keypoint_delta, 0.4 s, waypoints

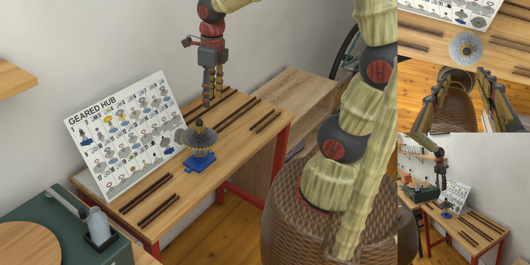R 33 622 1013, 0 100 1, 41 0 91, 54. Base. Camera 919, 0 60 80, 100 1 0

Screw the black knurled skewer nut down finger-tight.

R502496498487500466516500532 B500500500
